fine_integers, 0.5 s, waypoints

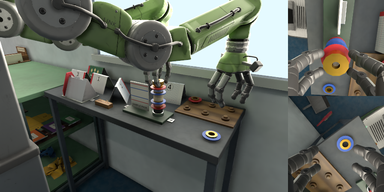R 431 -331 135, 0 0 -100, -85 52 0, 58, tips 19 -37 147, 18 37 147, -18 37 147, -18 -37 147. L 414 -71 148, -1 0 -100, 99 11 -1, 41, tips 19 28 146, 18 -28 146, -18 -29 146, -18 28 147. Base. Camera -160 -495 384, 70 61 -38, 65 -76 -3
43060,-33134,13530,15367,-27398,-58,5828,1885,-3708,14659,1842,3720,14675,-1842,3712,14668,-1842,-3726,14679,41425,-7063,14848,-20978,-23345,91,4066,1862,2833,14632,1842,-2832,14642,-1842,-2867,14623,-1842,2837,14688,0,0,0

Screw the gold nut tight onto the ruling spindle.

43057,-33139,13534,15365,-27396,-41,5824,1884,-3725,14660,1842,3714,14679,-1842,3745,14671,-1842,-3760,14682,41411,-6986,14819,-7298,-30541,85,4049,1859,2768,14634,1842,-2820,14648,-1842,-2857,14629,-1842,2923,14679,15,-5,-1
